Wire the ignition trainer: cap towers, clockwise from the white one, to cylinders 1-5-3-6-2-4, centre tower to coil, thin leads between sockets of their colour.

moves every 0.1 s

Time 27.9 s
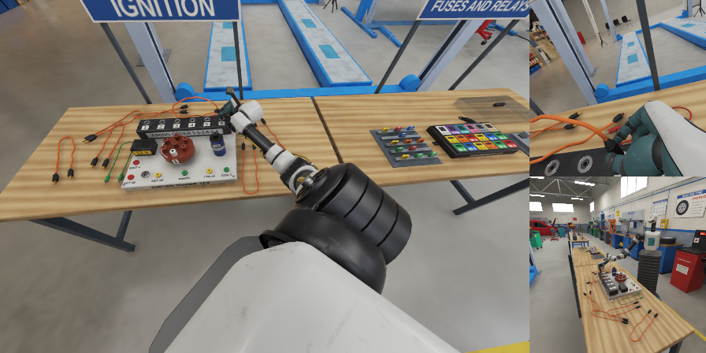C556 R451630424419557511513500599002t515536624i515561626m507545562r490543556l478542551e529612325 E448555

R498499500t503528488i505472487
R497499498t503529487i506471486
R498499496i505471486
R500499495
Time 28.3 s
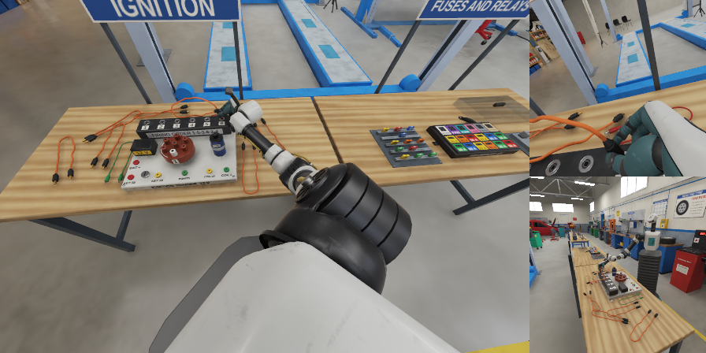C556 R451631424419557511513500599002t515536624i515561625m507545562r490543556l478542551e528612325 E448555

R502499495
R504499497
R504500499
R503500501
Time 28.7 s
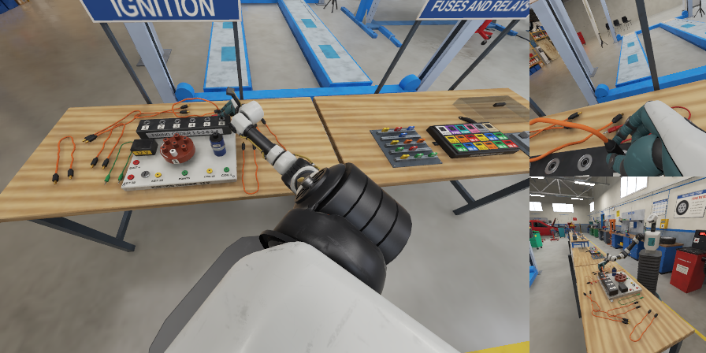C556 R452631424419557511513500599002t514536624i515561625m507545562r490543556l478542551e530612324 E448555

R501499503
R499499503
R498499500
R498498496t502527488i505474488
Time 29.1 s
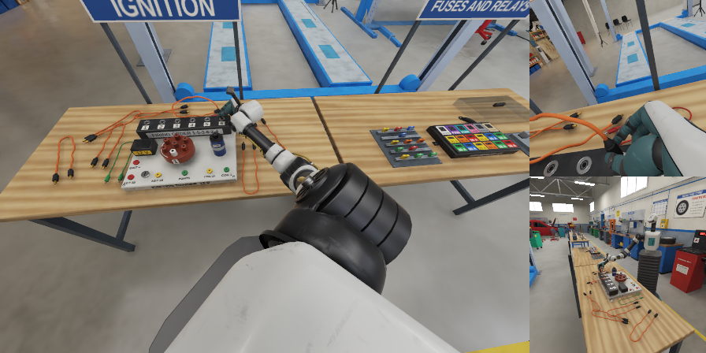C556 R451631425419557511513500599003t516536625i515561625m507545562r490543556l478542551e529612325 E448555

Rt502529487i506471487
Rt502527489i505474489
Rt503528487i506472487
Rt503529486i506471486
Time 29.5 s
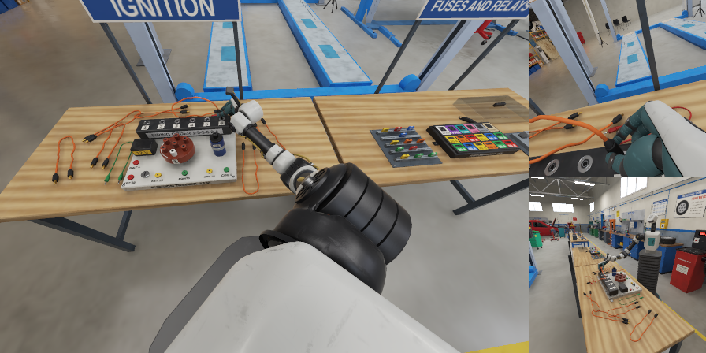C556 R451631424419557511513500599002t515536624i515561626m507545562r490543556l478542551e529612325 E448555

hold
R502499498t503529487
R503499498
R504499498
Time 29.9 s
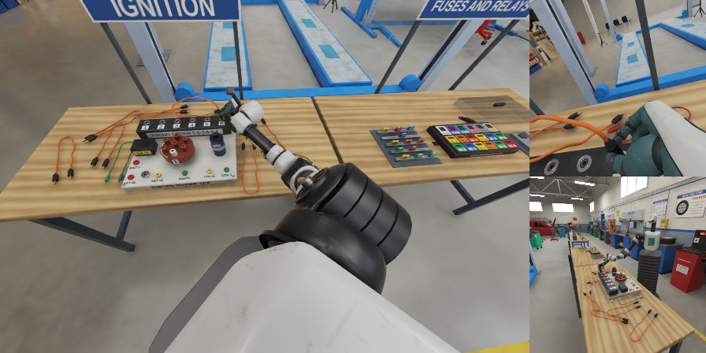C556 R452631424419557511513500599002t515536624i515561625m507545562r490543556l478542551e530612325 E448555

R504499497
hold
hold
hold
hold
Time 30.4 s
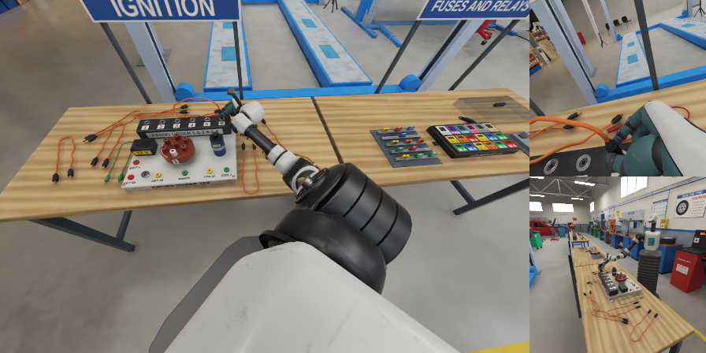C556 R452631423418557511513500599002t514536624i515561625m507545562r490543556l478542551e531612324 E448555

R501500499t505534484i507467483
R502502499t505538480i508463479
R502504498
R502505497t505538479
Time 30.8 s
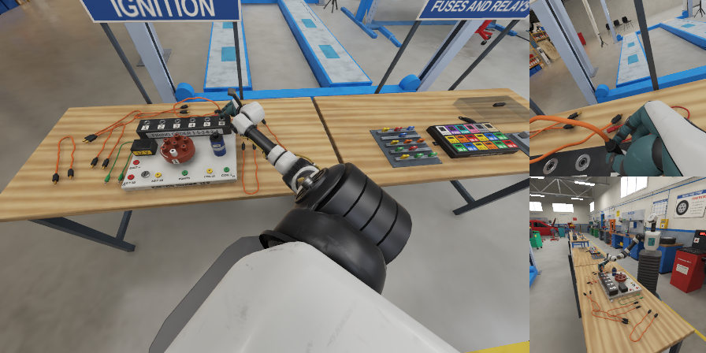C556 R452631424418556511513500599002t515536624i516561625m507545562r490543556l478542551e531612325 E448555

R502507497
R502509497
R501510497
R501511497
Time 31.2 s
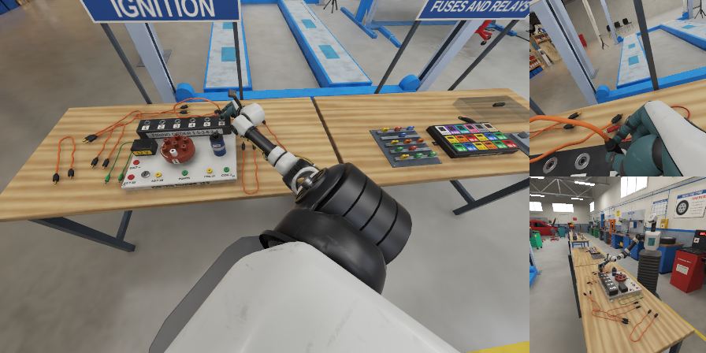C556 R452632424418556512513499599002t515537624i516561626m507545562r490543556l478542551e531613325 E448555

R501511497
Rt504537480i507461478
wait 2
R501509497
R501511497
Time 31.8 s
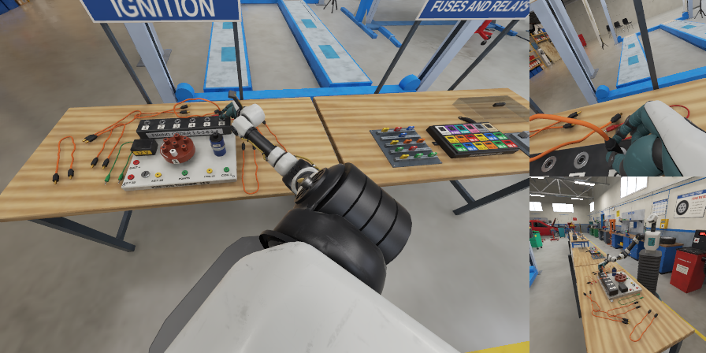C556 R452632424418556512513499599001t515537624i517562626m507545562r490543556l478542551e531613324 E448555

R501513497
R501515496
R501518495
R501520494
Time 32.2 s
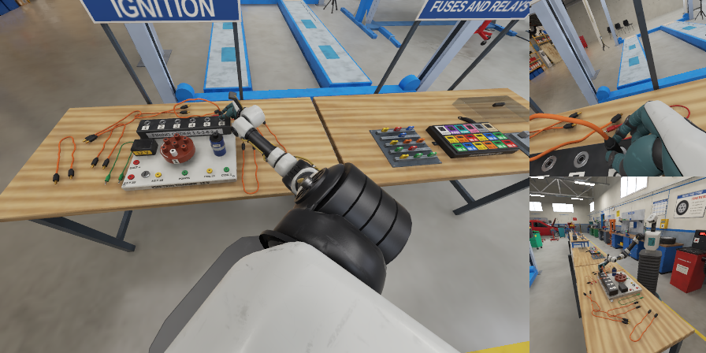C556 R452633424417555512513498599001t517538624i517562626m507545562r490543556l478542551e530613324 E448555

hold
hold
hold
hold
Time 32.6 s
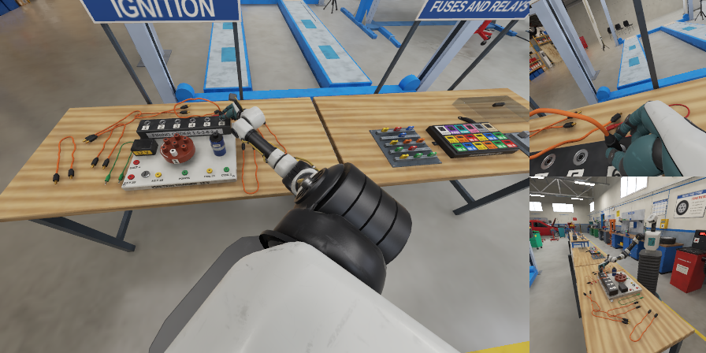C556 R452634423417555512513497599000t518541623i517565626m507545562r490543556l478542551e531614324 E448555

R501517497495501496500
R500517496493501495500
R500518496
R501519496
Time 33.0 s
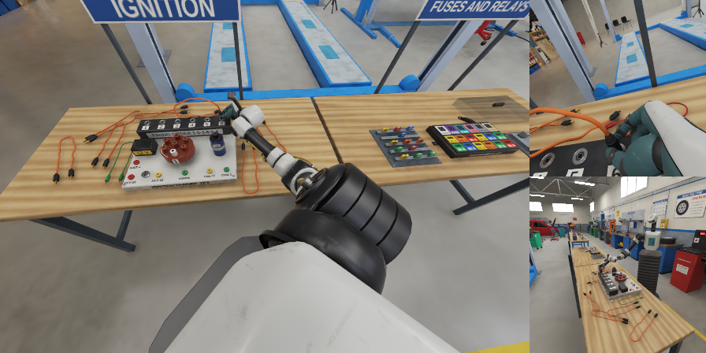C556 R452634423419557511514500599000t518541623i517566626m507545562r490543556l478542551e530613324 E448555

R501519496
R501519496
Rt501532481
hold
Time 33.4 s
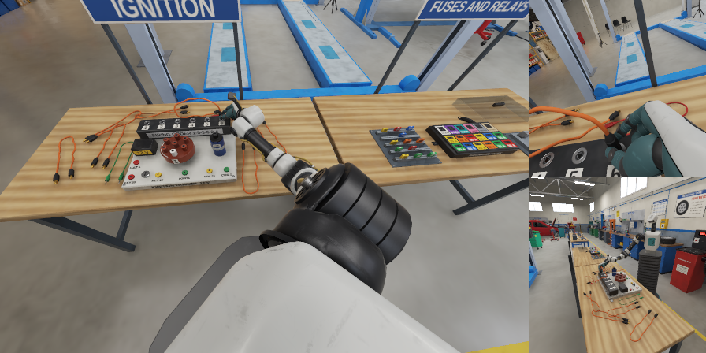C556 R452634423419557511514499599000t519542622i517566626m507545562r490543556l478542551e530613324 E448555

R500517496t501525487i504465485
R499504498t500508497i501487497
R499496499t499498500i500501500
R499494499t499496500i500503500
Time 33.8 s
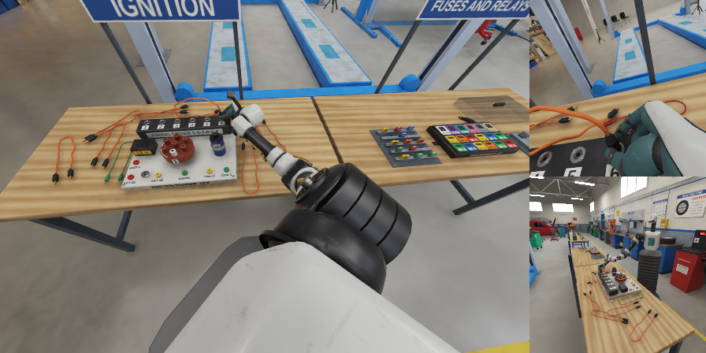C556 R453635423420559510514502599002t519539623i517568627m507545562r490543556l478542551e530613324 E448555

R499493499t500495500i500505500
R499491500t498488501i499505499m500499505r500500503l501498502
R499489501t498488501i499501499m500498507r500499504l500499503
R499489501t497491501i498497499m500499508r500498507l501498506
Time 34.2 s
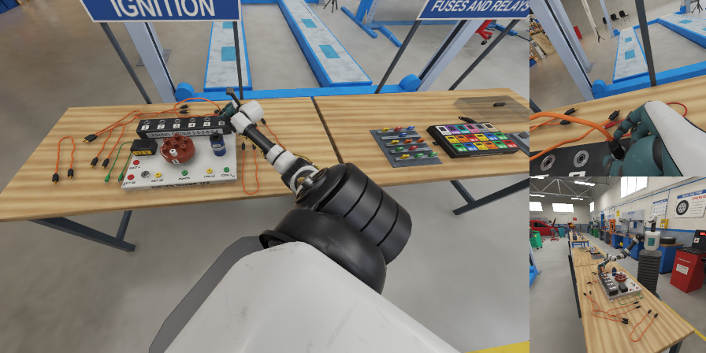C556 R452632423420559510514503599013t517530623i516572626m507544566r490542558l478540553e530612325 E448555

R499490502t498496501m500500506r500499504
R499490503i499497500m500500505r499500504l500499502
R500490502m500500502r500500502l500500502
Rm499500502r500500502
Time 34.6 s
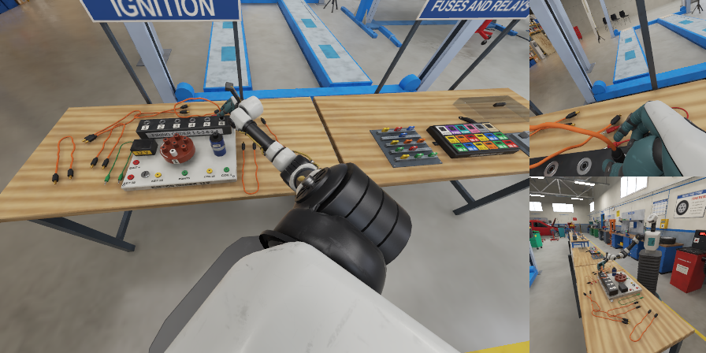C556 R452629424420559509514503599015t516526624i515569626m507543573r490541564l478539557e529611326 E448555

R500496499r500500502
Rl500500502
Rm500500501r500499501
Rr500499501
hold
R502498497501500500500t499505500i500494500
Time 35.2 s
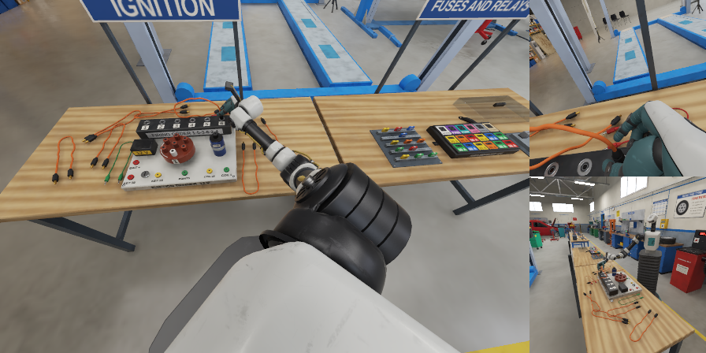C556 R452628425420559510514503599015t516526624i515568626m506543574r490540566l478539560e529611326 E448555

R505498496503500501500
R505498495504500502500t499505500i500494500
Rt500505500i501493500
Rt500505500i501494500
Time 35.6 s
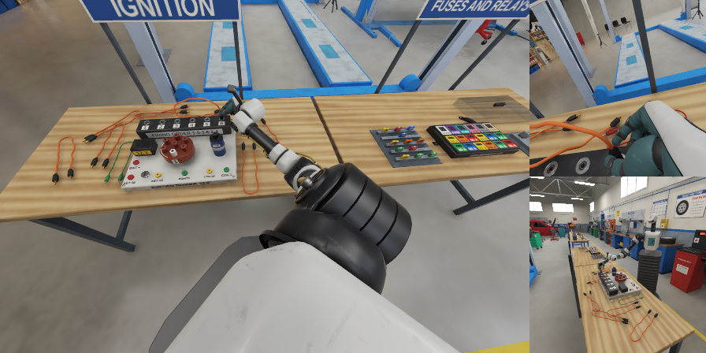C556 R453628424419558512514499599005t515532625i516560626m506543574r490540566l478539560e532612325 E448555

Rt500505500i501493500
Rt500505500i500498500
R500498498t500505500i500499499
R500498498t500505500
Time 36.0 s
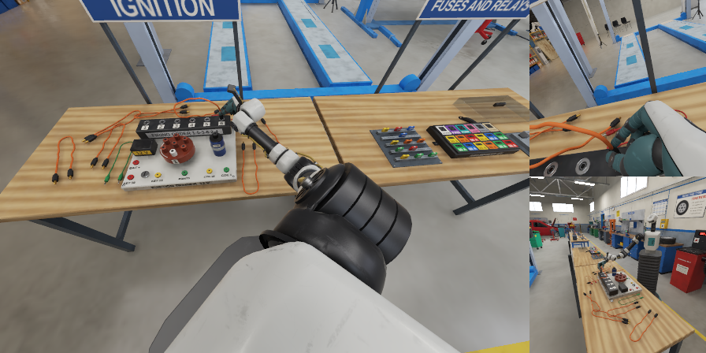C556 R453628424419558512514499599000t515538625i516559626m506543574r490540566l478539560e532611325 E448555

hold
Rt501509496i502486496m500500499r500500499l501500499
Rt502519492i504476491m500500497r500500497l501500497
Rt504527487i506469486
Rt502521491i504476490m500500497r500500497
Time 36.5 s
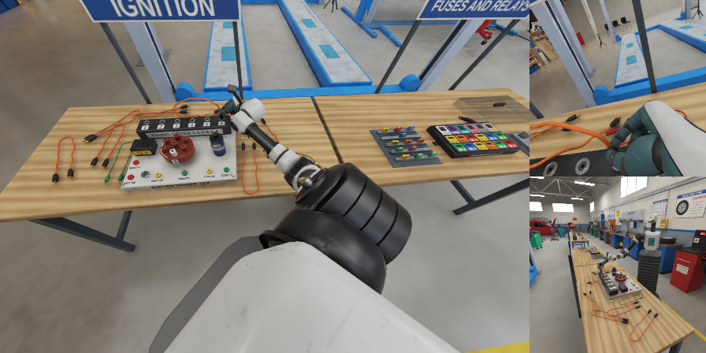C556 R453628424419558512514499599000t515539624i517557626m506544572r490540563l479539557e532611325 E448555

Rt501516494i502482493m500500497r500500497l500500498
Rt501510497i502487496m500500497l500500498
Rt501507498i502491497m500500497r500501498l500501498
hold
Ri501490497m500500501r500501501l500500501
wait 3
R497500498
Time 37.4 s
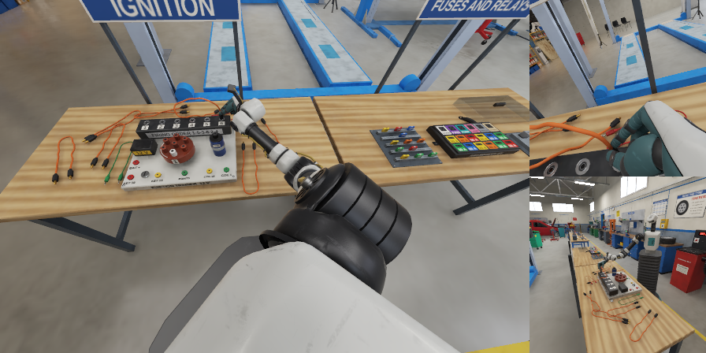C556 R453628424419557512514499599000t515539625i516557626m506544570r490541562l478540556e532611325 E448555

R496502498
R496504497m500500501
R497506497
R498509497
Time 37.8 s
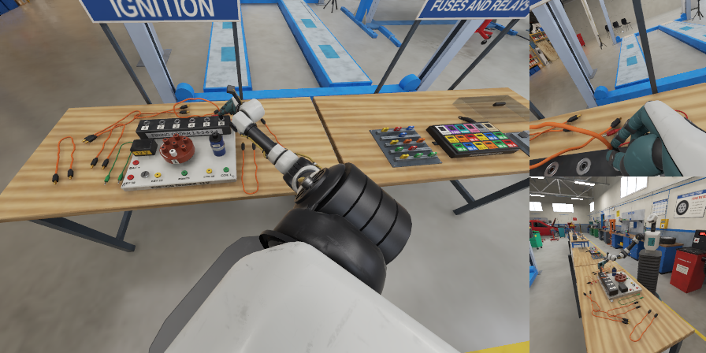C556 R452628424419557512514499599000t515539624i516557626m506544570r490541562l478540556e531612325 E448555

R498511497
R498513497
R498515497
R498517497
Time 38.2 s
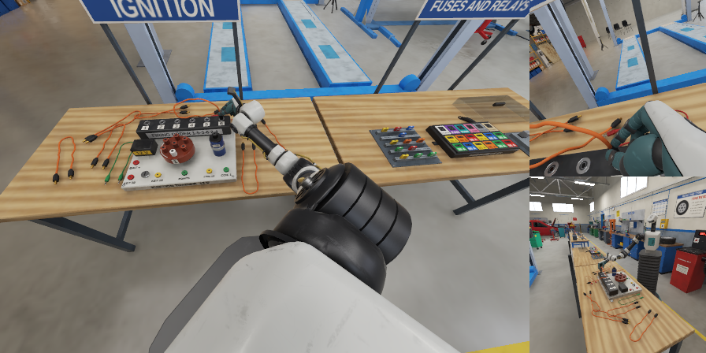C556 R452629424418556513514498599000t517539624i516558627m506544571r490541562l478540556e531612325 E448555

R498518497
R498518497
hold
hold
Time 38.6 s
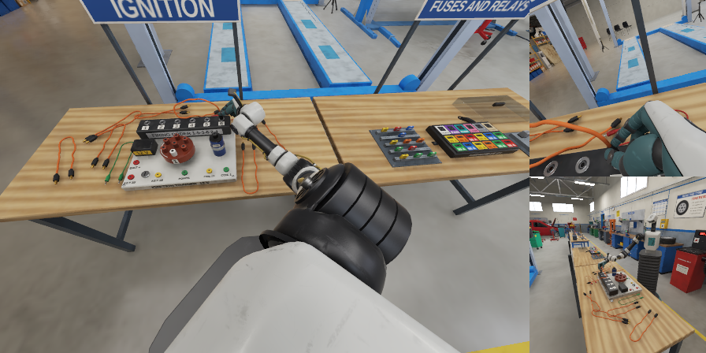C556 R453629424418556513514497599000t518539624i516558627m506544571r490541562l478540556e531612325 E448555

R497518497495500497500
R496519498494500496500
R496521497
R497523497
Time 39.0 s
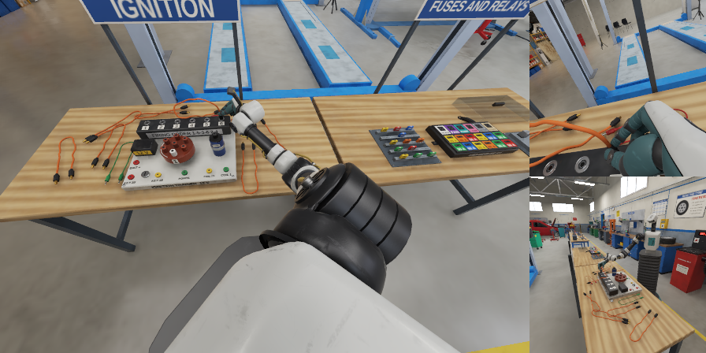C556 R452630425419557512514498599000t519539624i516558627m506544571r490541562l478540556e529612326 E448555

Rt498509497i502486496m500500499
R497523496t497511496i502485495
hold
Rt497513496i502483494m500500499r500500499l501500499
R496523497495500497500t497508498i501487496
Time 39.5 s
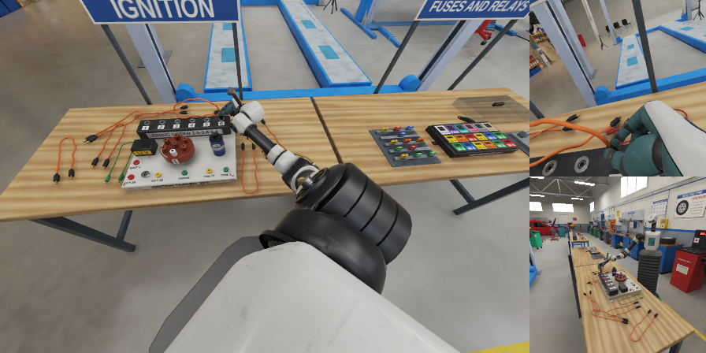C556 R452630425419557512514498599000t520539624i518558627m506544569r490541562l479540556e529612326 E448555

R495523498t497510497i501486495
R494524498494500497500
Rt497512495i501484494
R494524495t497514495i501483494
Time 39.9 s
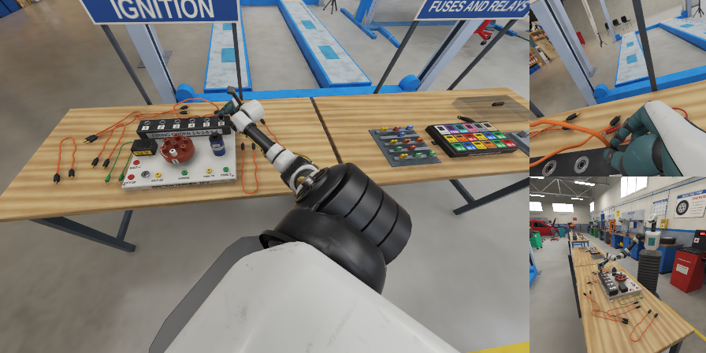C556 R452630426419557511514500599000t520538624i517558626m506544569r490541561l479540555e528612327 E448555

R495524494
R497524493t497516494i502481493m500500499
R498525494
R499525496t498517494i503478492r500501499l500501499
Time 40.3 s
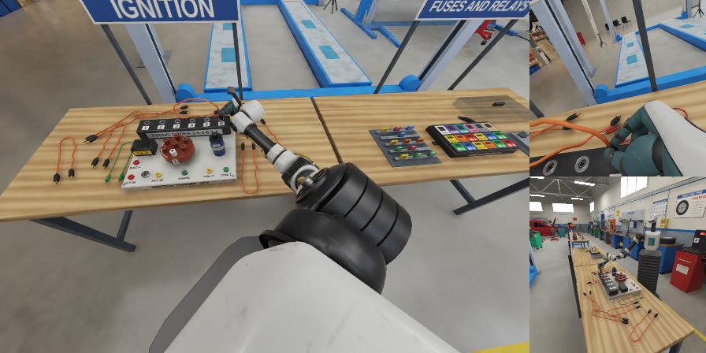C556 R452630425419557511514500599000t519540624i517559627m506544568r490541561l479540555e529612326 E448555

R498525497t498518493i503477491m500500499
R497525498t497515494i502480492
R496525498t496510497i500486495
R495526498t497511496i502485495
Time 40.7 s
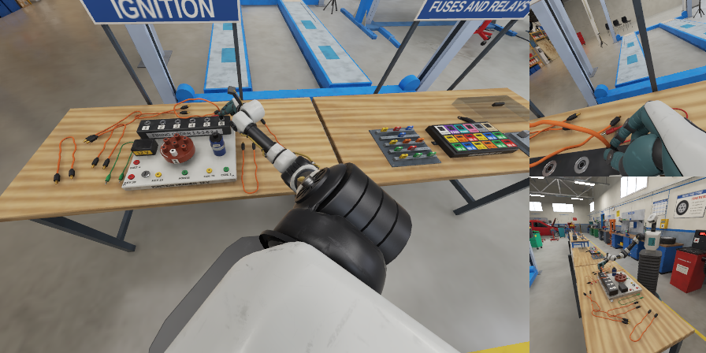C556 R452630426419557511513500599000t519538625i517557626m506544568r490542560l479541554e529612327 E448555

R496526496t497513496i502485495m500500501
R496526495t497515495i502484494
R496525495t497516494i501482493
hold
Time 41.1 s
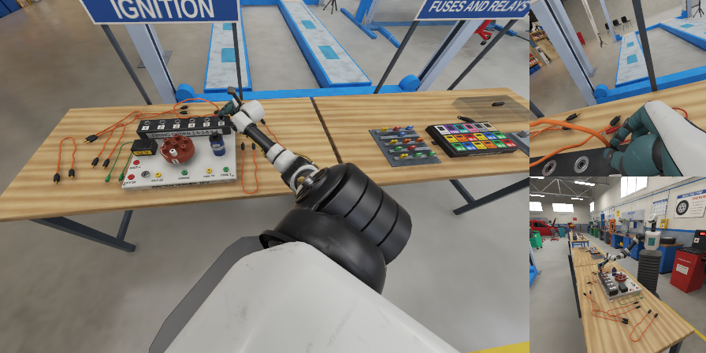C556 R452630426419557511513500599000t520539624i517558626m506544568r490542560l479541554e529612327 E448555

Rt497517494i502479492m500500499
Rt497518493
Rt497519493i501477491
R496523494
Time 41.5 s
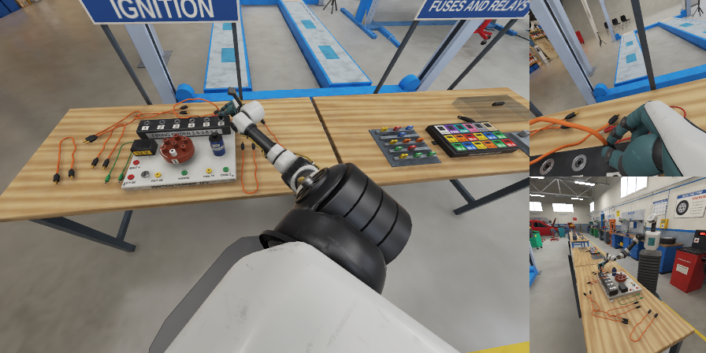C556 R452631425419557511514501599000t524540624i523558627m506544568r490542560l479541554e529612327 E448555

R496523492497499497500t493514495i495482493
R497523494t493507498i495487496
R498524497t493505498m500500501r500499501l500499501
R498526499
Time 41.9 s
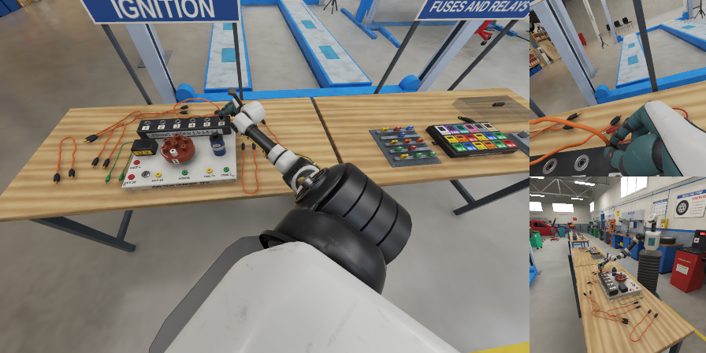C556 R453630425418557511513499599000t520540624i518560627m506544568r490541560l479540555e530612326 E448555

R497527499
R495527497t496509497i500486495m500500502r499500501l500500501
R494527496t496511497i500485495m500500501
R494527494t496512496i500484494
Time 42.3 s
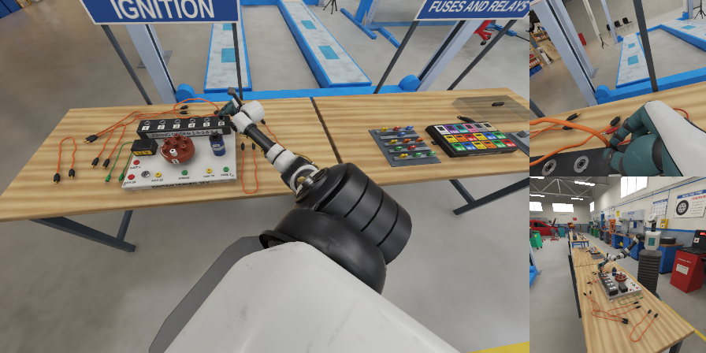C556 R452630426419557511513499599000t520539624i518559627m506544570r490541562l478540556e528612327 E448555

R495527492t496513496i500483494l501500500
R497527492t497514495i501481493m500500499r500500499l501500499
R499527492
R498528494t497515495i502478492
